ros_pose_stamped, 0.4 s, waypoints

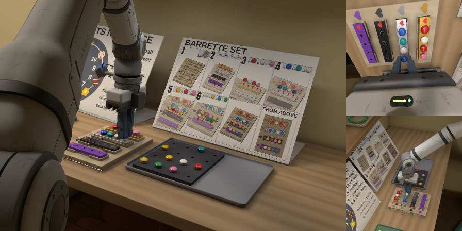R 484 489 49, -1 0 -100, 91 42 -1, 16. Camera -9 -343 419, 58 75 -31, 80 -59 8
pose: {position: {x: 0.4840, y: 0.4886, z: 0.0485}, orientation: {x: -0.540, y: -0.841, z: 0.003, w: 0.002}}
gripper: {position: 0.0164}

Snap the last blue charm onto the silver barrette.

pose: {position: {x: 0.4848, y: 0.4899, z: 0.0370}, orientation: {x: -0.540, y: -0.841, z: 0.003, w: 0.002}}
gripper: {position: 0.0003}
